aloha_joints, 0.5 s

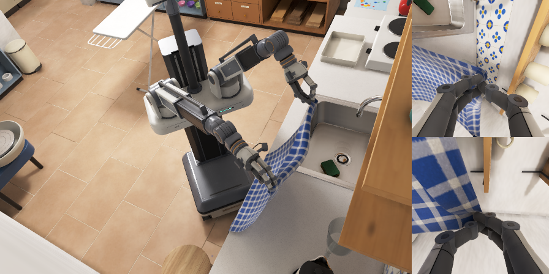R joints -17 112 239 0 -30 -5, 864 81 1416, 95 29 -14, 11 11 99, 0, tips 0 1 141, 12 -3 144, -12 2 146. L joints 19 135 131 0 -87 -163, 592 355 1417, 69 24 -68, 52 49 70, 0, tips 0 5 144, 12 -4 146, -12 -3 147. Torso joints 689. Camera 1329 -107 2336, -62 4 -78, 28 94 -17
[0.326, 2.348, 0.131, -0.008, -1.527, -2.838, 0.00, 0.000, 0.005, 0.144, 0.012, -0.004, 0.146, -0.012, -0.003, 0.147, -0.299, 1.963, 0.239, 0.003, -0.529, -0.079, 0.00, 0.000, 0.001, 0.141, 0.012, -0.003, 0.144, -0.012, 0.002, 0.146, 0.689]

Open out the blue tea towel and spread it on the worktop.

[0.309, 2.388, 0.093, -0.007, -1.410, -2.863, 0.00, 0.000, -0.021, 0.126, 0.012, 0.019, 0.133, -0.012, 0.021, 0.133, -0.291, 2.008, 0.235, -0.013, -0.608, -0.089, 0.00, 0.000, 0.020, 0.128, 0.012, -0.020, 0.134, -0.012, -0.019, 0.133, 0.689]
